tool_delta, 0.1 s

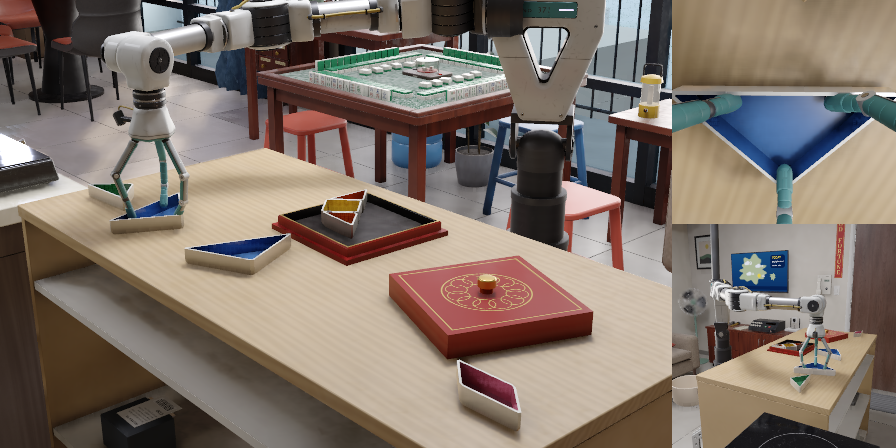R -346 626 1780, 0 100 0, 89 0 46, 81, tips 0 -49 199, 40 23 199, -39 23 199. Base. Camera 652, 0 35 94, 100 1 0

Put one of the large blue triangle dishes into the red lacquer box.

R500500500500500500538t500489500i518498500m476518498 B500500500
